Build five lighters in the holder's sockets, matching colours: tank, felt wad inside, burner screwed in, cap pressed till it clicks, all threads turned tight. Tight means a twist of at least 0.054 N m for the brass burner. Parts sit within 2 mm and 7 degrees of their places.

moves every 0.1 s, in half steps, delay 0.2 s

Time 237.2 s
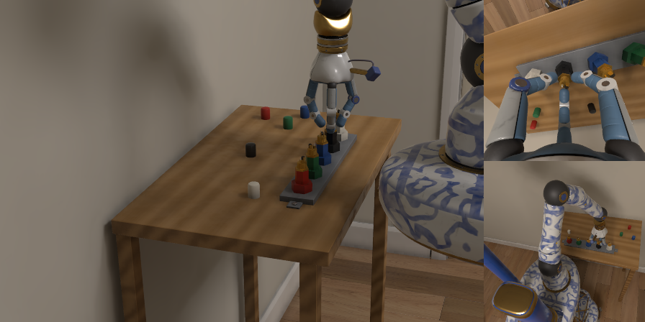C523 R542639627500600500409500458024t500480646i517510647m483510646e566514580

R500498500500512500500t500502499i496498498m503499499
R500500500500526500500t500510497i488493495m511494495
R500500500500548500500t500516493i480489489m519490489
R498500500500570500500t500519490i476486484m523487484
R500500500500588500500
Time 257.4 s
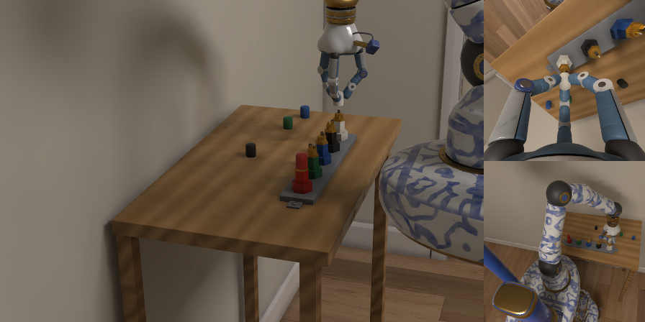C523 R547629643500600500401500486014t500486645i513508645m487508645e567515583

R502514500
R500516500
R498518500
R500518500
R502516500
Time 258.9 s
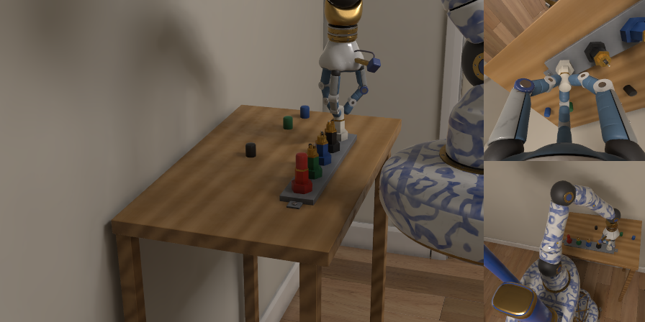C523 R548637643499600502401499486014t500486645i513508645m486508645e564517587

hold
hold
R500500500
hold
hold
hold
R500500500
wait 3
Rt500517491i479487486m521488487
R498502502t500505498i493496497m507496497
Rt500499500i501500500m499500500
Rt500499500i501501500m499501500
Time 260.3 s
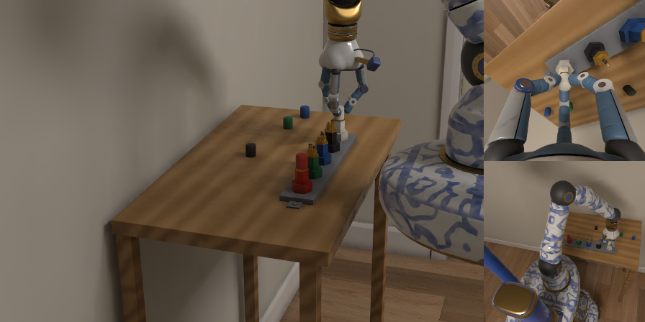C523 R548637643499600501401499486014t500486645i513508645m486508645e564517586

Rt500499500i501501500m499501500
R500502500t500498500i501501500m498501500
Rt500494500i504502500m496503500
R500498500t500492500i506503500m495503500
R500482500t500494501i505502501m497502501
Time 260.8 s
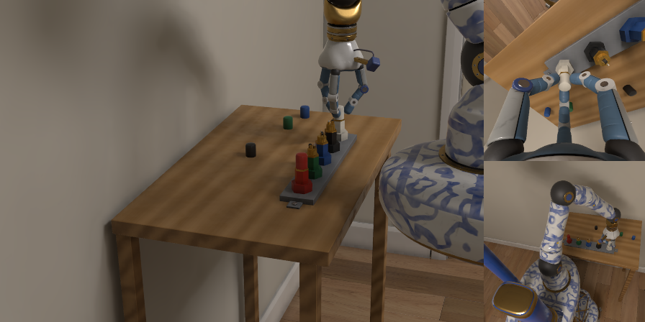C523 R548637643499600501401499486020t500483646i515510646m484509646e564517586

R498464506m498501501
R490452527
R479448553
R473464580
R468488596500500498500
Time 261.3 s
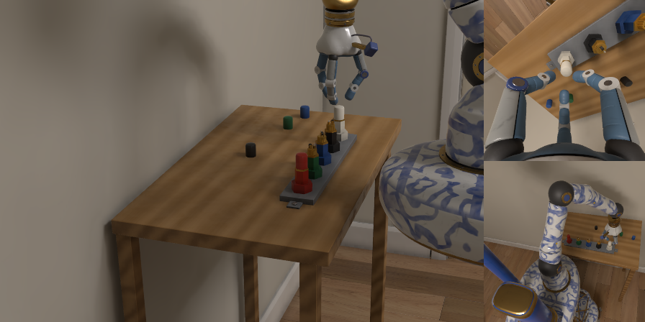C523 R546629647499600501401499486032t500476647i521512647m479512647e566516585

R464504602
R464512600500498500500
R466528596
R469548588500500502500
R478568563
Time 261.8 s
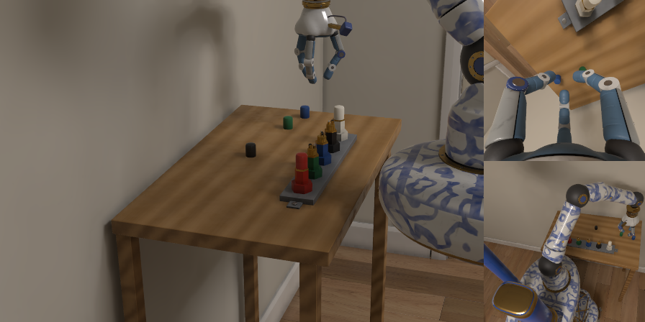C523 R537627673501600500401501486032t500476647i521512647m479512647e558528600

R488574537e480562539
R495558518e485540521
R496538506
R498518500
hold
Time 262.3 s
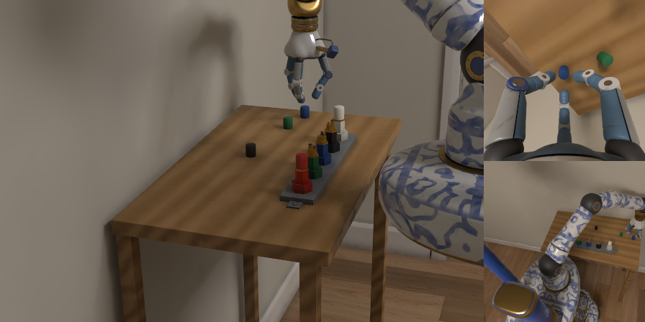C523 R533643686500600500401500486032t500476647i521512647m479512647e552546614

R500500500
hold
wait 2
R502506500
R502512500
R502518500
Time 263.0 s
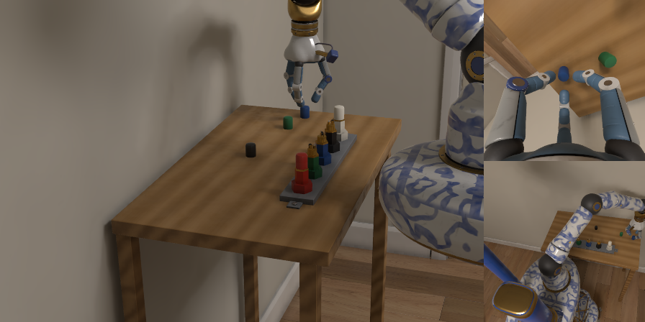C523 R533645686500600500401500486032t500476647i521512647m479512647e552547615

R502518500
R502516500
R500512500
R500508500
hold
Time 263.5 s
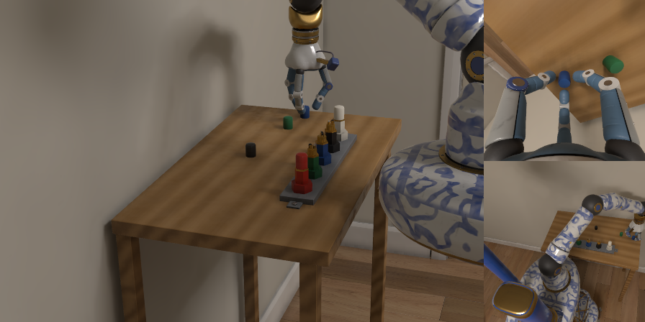C523 R533649686500600500401500486032t500476647i521512647m479512647e552549616

hold
R500500500
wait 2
Rt500503500i497499500m502499500
Rt500509500i493496500m507496500
Rt500506500i496498500m504498500
Rt500508497i490494496m510494496
Rt500502500i498499500m502499500
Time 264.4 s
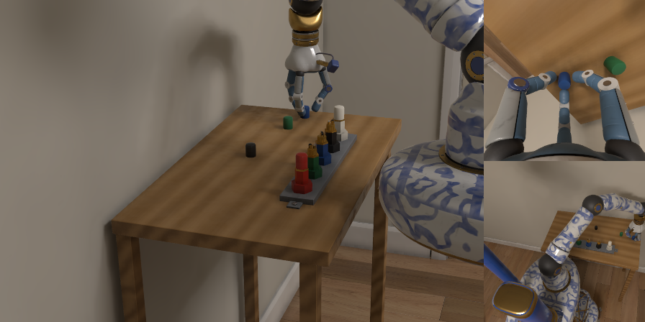C523 R533650686500600500401500486028t500479647i519511647m481511647e552550616

R500496500t500502500
R500484500t500509496i489494494m511494494
R500466494t500519489i477486484m523487484
R501442476t500525485i470482476m530482476
R503426456t500523486m529483478
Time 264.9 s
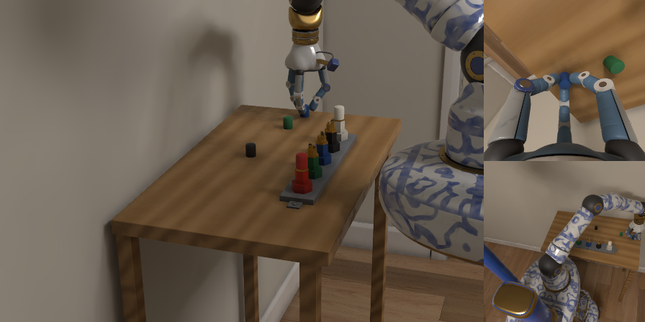C523 R533649686500600500401500486019t500483647i515509647m484509647e552549616

R504432432i471483478
R503448412498500498500
R502466400
R504478396
R504488396e516450427
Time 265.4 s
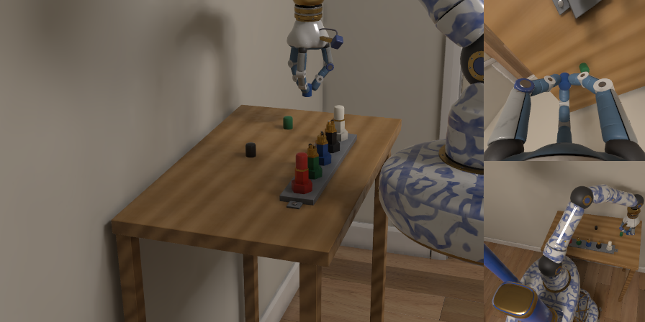C523 R534632671500600501401500486014t500486645i513508645m487508645e555532602

R504494396e516456431
R503498392
R504498394
R504500394
R504500396
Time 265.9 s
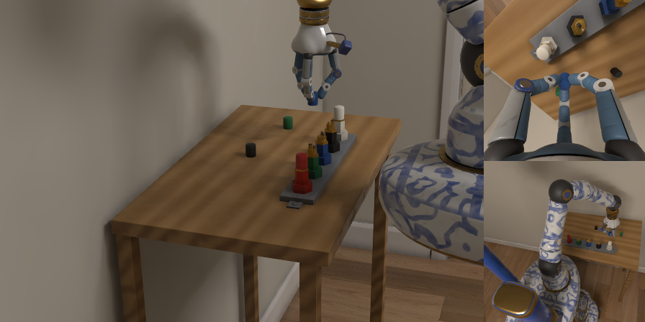C523 R535629642500600501401500486014t500486645i513508645m487508645e560518583

R504500404
R503500418
R502500442
R502498464
R499498484
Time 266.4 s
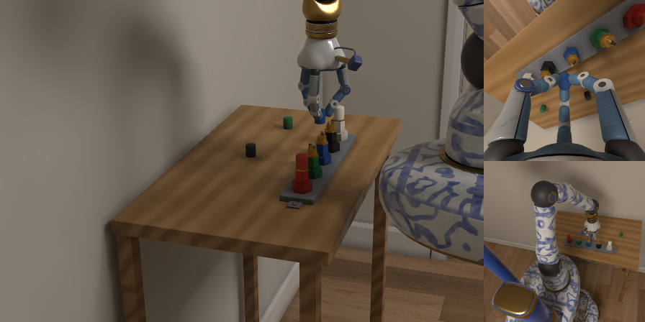C523 R536629618500600501401500486014t500486645i513508645m487508645e571510569

hold
hold
hold
hold
hold
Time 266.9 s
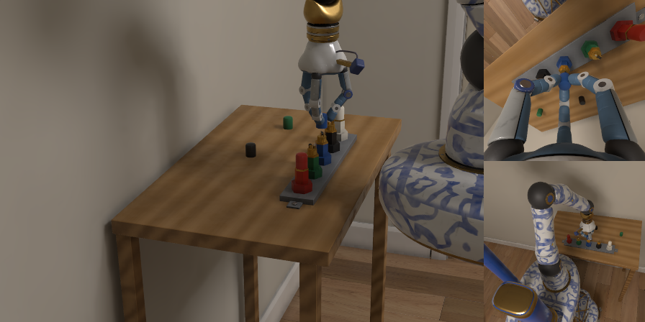C523 R536629611500600500401500486014t500486645i513508645m487508645e573509568

hold
R500504500
R502510502
R502514502
R500516500
R500518500
R500518500
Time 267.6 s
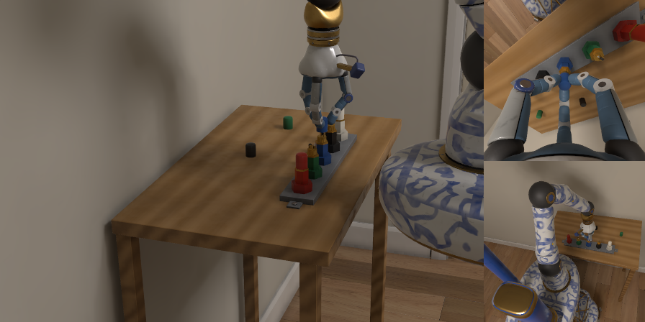C523 R536631611500600500401500486014t500486645i513508645m487508645e571509568

R500516500
R500516500
R500518500
R500518500
R500520500
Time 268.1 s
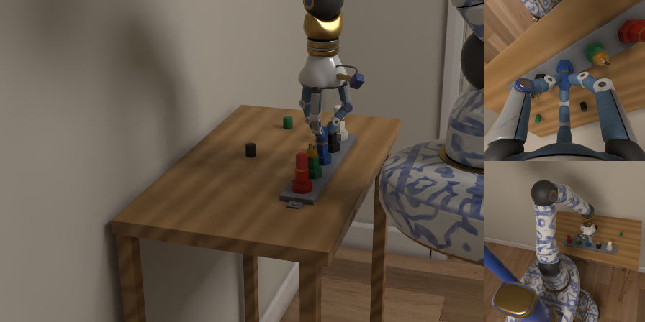C523 R536636611500600500401500486014t500486645i513508645m487508645e568511570

R500522500
hold
hold
R500508500
R500500500
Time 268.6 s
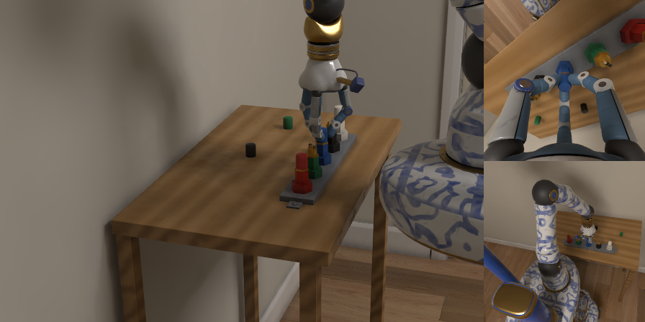C523 R536638611500600500401500486014t500486645i513508645m487508644e566512571

R502500500
R502500500
hold
hold
R500500500500502500500t500512494i484491491m515491491
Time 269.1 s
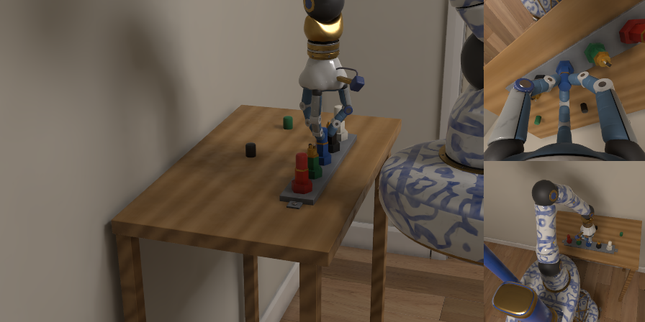C523 R536637611500600500401500486014t500486645i513508645m487508645e567512570

Rt500500499i499500500m501500500
Rt500499500i501500500m499500500
R500502500t500499500i501501500m499501500
Rt500499500i501501500m499501500
Rt500498500i502501500m498501500
Rt500494500i504503500m495503500
R500498500t500494501i505503501m494503501
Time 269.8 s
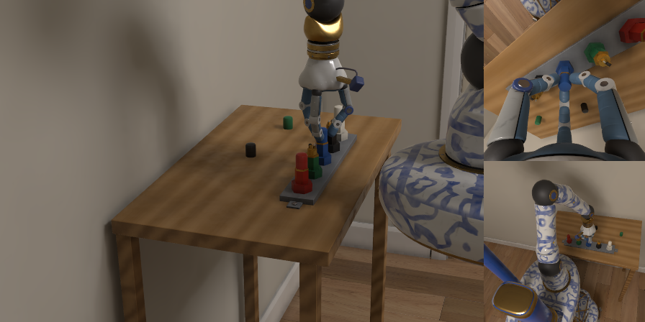C523 R536637611500600500401500487019t500483646i516509646m484509645e567511570

R500486500t500495501m496502501
R496470502
R481458509
R459454522t500499500
R434470534e464516500
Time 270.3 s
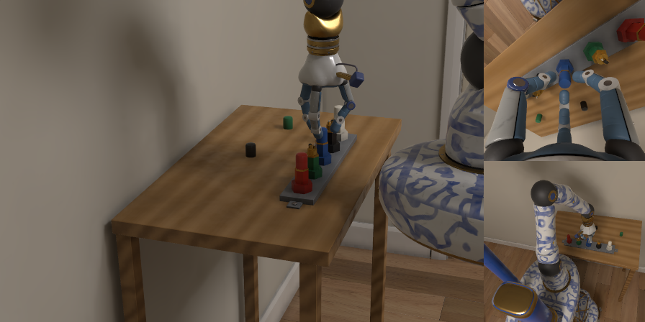C523 R536634611500600500401500487032t500477646i521512647m479512646e569510569

R418488543500498500500
R413502545
R417512545
R420530541
R430548536
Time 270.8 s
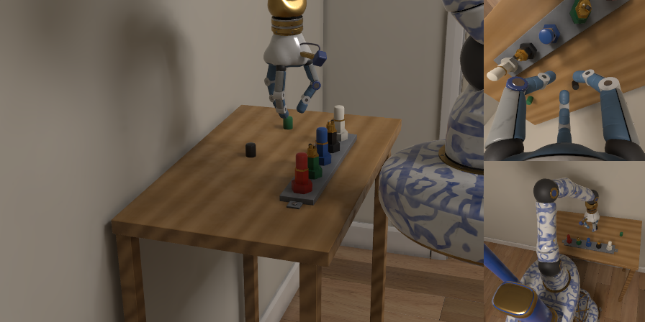C523 R518628621501600500401501486032t500476646i521512647m479512646e559516571

R452560527
R473564516
R488550507
R496530502
R502514500
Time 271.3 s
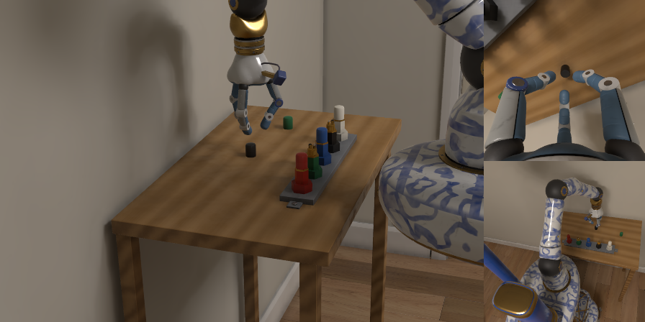C523 R502641629501600500401501486032t500476646i521512647m479512646e543529579

hold
hold
hold
hold
R500506500
R498512500
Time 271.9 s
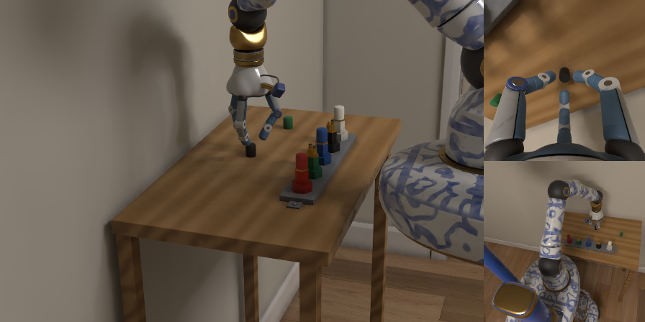C523 R501645629500600500401500486032t500476646i521512647m479512646e542531581

R498516500
R500518500
R502516500
R500512500
R500506500e494506496
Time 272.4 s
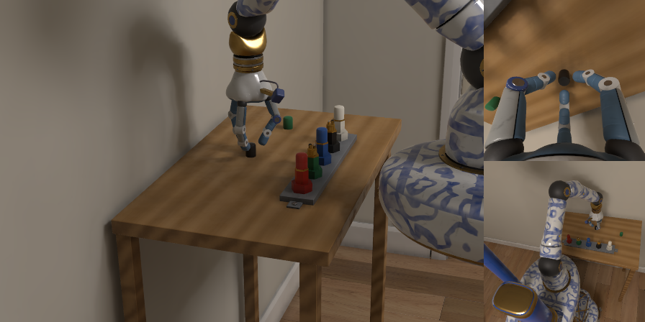C523 R501648629500600500401500486032t500476646i521512647m479512646e540533582

R500502502
hold
hold
hold
Rt500503500i498499500m502499500
